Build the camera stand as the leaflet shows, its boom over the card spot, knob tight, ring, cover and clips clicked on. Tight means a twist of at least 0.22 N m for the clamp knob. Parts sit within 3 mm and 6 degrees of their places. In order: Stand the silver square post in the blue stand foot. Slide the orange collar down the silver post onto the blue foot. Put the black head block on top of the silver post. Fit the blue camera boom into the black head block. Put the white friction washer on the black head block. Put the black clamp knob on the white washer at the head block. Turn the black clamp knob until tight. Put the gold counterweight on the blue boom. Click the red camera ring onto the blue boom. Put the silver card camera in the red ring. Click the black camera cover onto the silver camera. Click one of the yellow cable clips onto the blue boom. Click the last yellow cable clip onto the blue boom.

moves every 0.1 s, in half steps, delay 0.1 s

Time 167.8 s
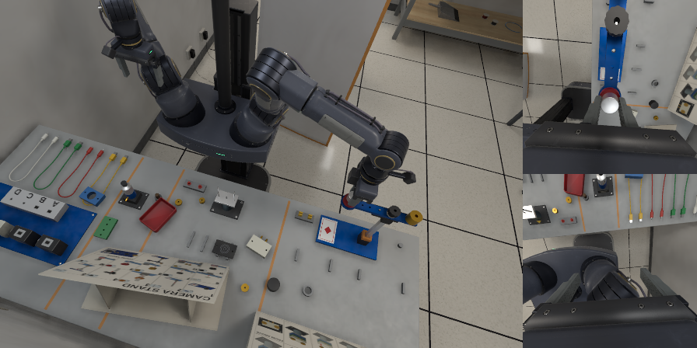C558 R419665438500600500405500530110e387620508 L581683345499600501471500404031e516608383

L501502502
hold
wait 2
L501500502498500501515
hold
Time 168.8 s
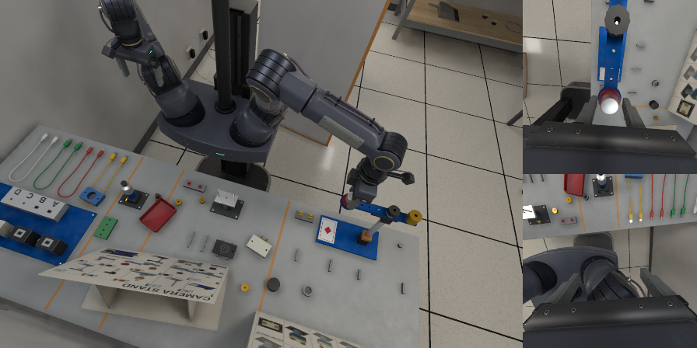C558 R419665438500600500405500530110e387619508 L581684345498600500471500404046e516608382

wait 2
L501480502
L498462501500500500517
L488452492
L476456480
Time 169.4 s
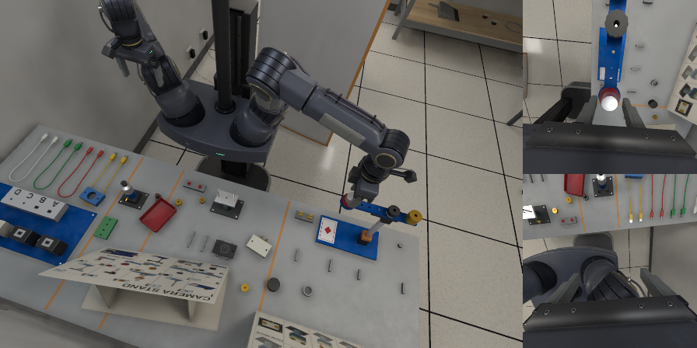C558 R419665438500600500405500530110e387619508 L581679345498600500471500404046e515607384

L454462459
L433472440e462514488
L423498431e457524477
L419528428
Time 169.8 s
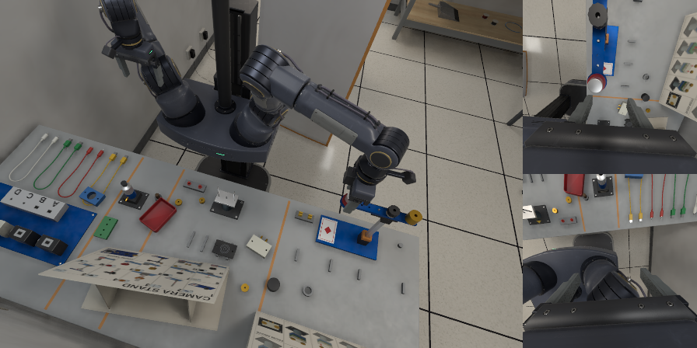C558 R419665438500600500405500530110e387620508 L570672335499600500471500404063e509610382

L428556433500500500500
L438574442
L446586451
L452592453e468546461
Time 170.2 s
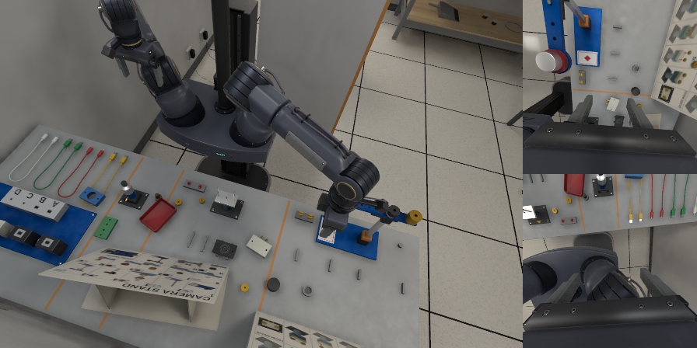C558 R419665438500600500405500530110e387620508 L557683323499600501471501404063e503615377

L455596456
L456598458499500498500
L457596462
L457596460e477556466
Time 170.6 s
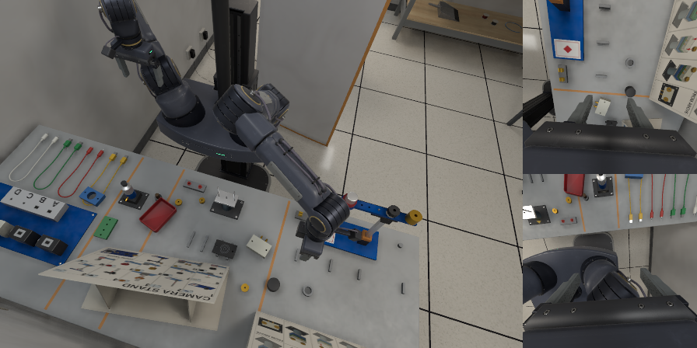C558 R419665438500600500405500530110e387619508 L547703313499600501471501404063e497625369

L456598458e479562466
L453592457e480562469
L452582460e483558475
L453568461e485552480
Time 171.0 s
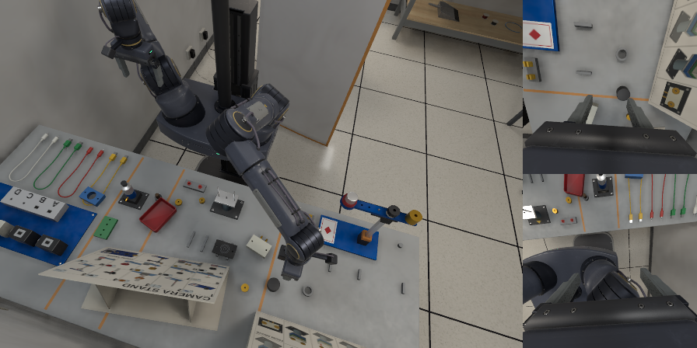C558 R419665438500600500405500530110e387620508 L538723304500600501471501404063e493638362

L466544471497500499500
L476526480
L487512490
hold
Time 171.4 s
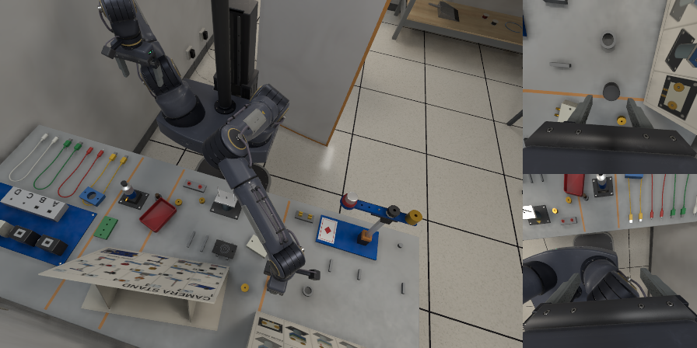C558 R419665438500600500405500530110e387620508 L530735297501600500471500404063e490647358

hold
hold
hold
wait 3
L503514501
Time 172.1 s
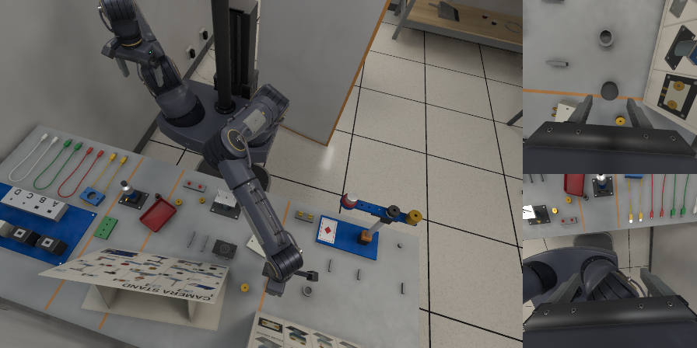C558 R419665438500600500405500530110e387620508 L530735297500600500471500404063e490647358

L503530501
L503540501
L500540500
L500538500
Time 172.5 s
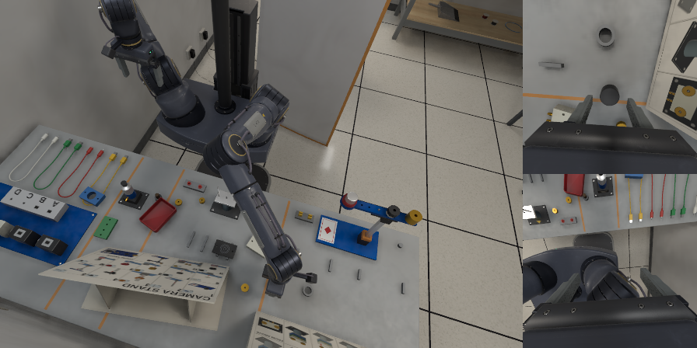C558 R419665438500600500405500530110e387620508 L530742297500600500471500404063e491650357

L503532501
L501526502
L501518502e498518494
L501508502
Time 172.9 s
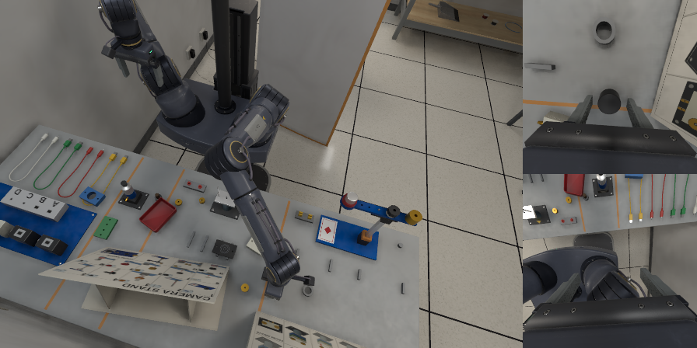C558 R419665438500600500405500530110e387620508 L530748297500600500471500404063e491654355

hold
hold
L499498503500500500460
L501498502500500500460
L501498502500500500460
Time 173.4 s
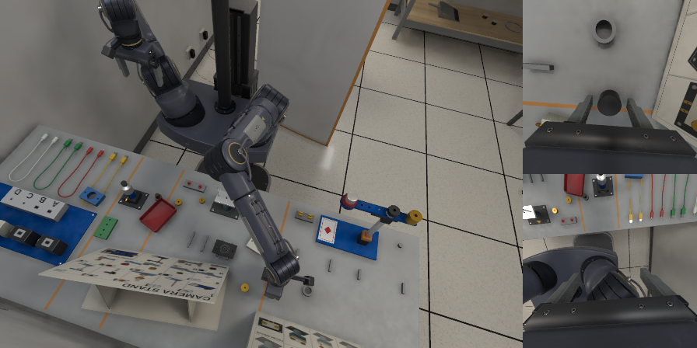C558 R419665438500600500405500530110e387620508 L530748297500600500471500404063e491654355

L500500500500500500460
L500500500500500500460
L501500502500500500490
L501500502500500500490
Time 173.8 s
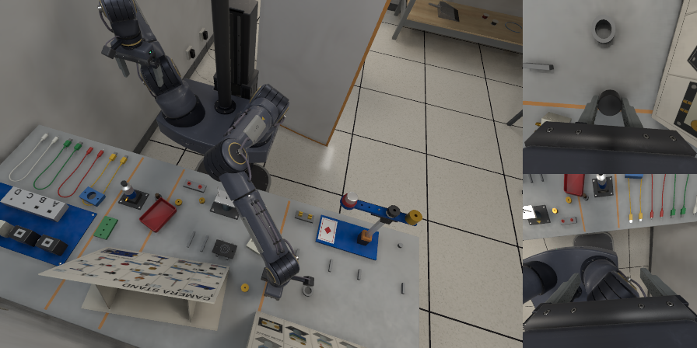C558 R419665438500600500405500530110e387620508 L530748297500600500471500404040e491654355

L501500502500500500490
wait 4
L501480502500500500506
L503462503
L511446511
L520440522
L535426537e504446520
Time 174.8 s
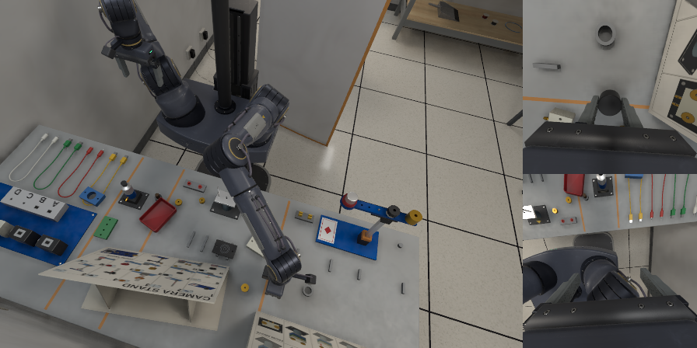C558 R419665438500600500405500530110e387620508 L531742298501600500471500404040e491650357

L546414546501500502500e509438527
L553408551e514434529
L551408554e518436532
L553410553e519440533
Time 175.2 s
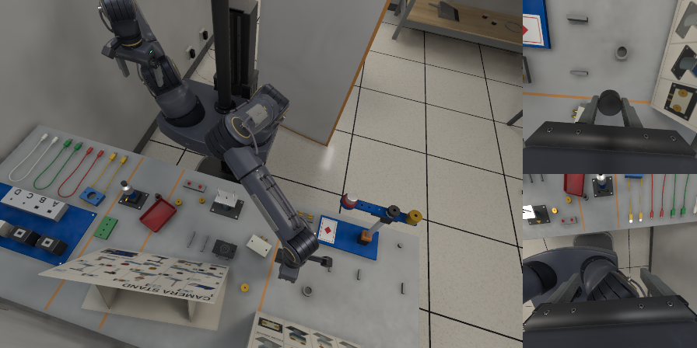C558 R419665438500600500405500530110e387619508 L540723307500600500471500404040e494634364

L555408553e521442534
L554406551e525446533
L554408551e528450534
L554410551501500502500e529454533
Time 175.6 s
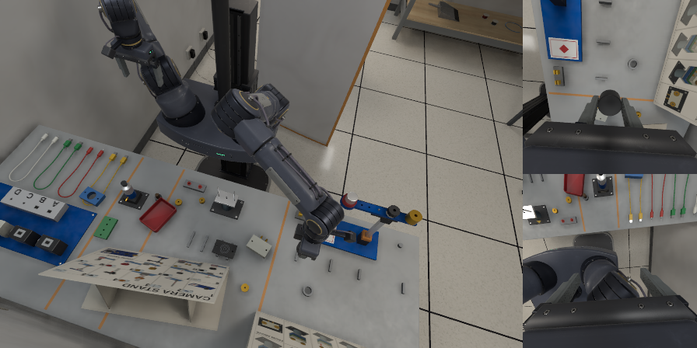C558 R419665438500600500405500530110e387620508 L550706317500600500471500404040e497624369

L557408552e532456534
L559410551e534458533
L559414551e535462531
L563418556e537466530
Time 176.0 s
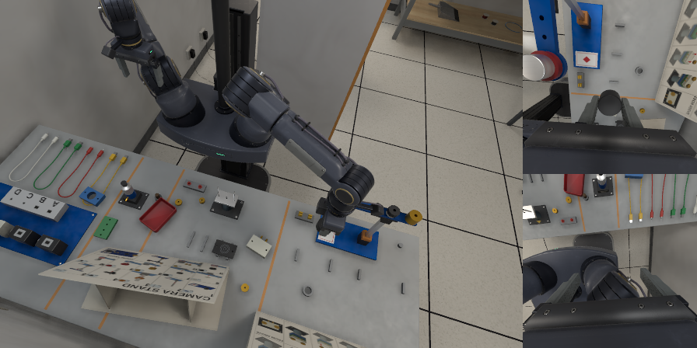C558 R419665438500600500405500530110e387620508 L562687327499600500471500404040e504615377

L565422559
L562436558
L556450554
L541466541501500502500
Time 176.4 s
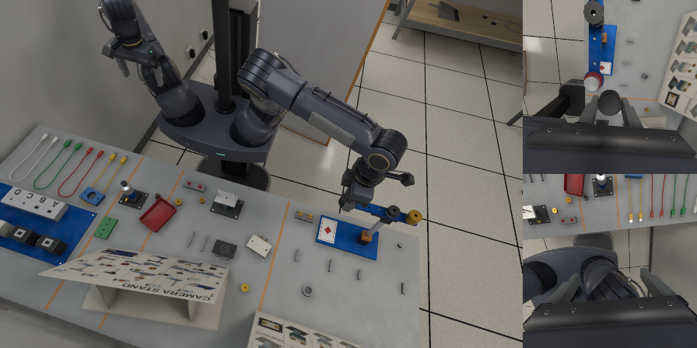C558 R419665438500600500405500530110e387620508 L576670340499600500471500404040e514607385

L527478528
L515490515
L505496507
hold
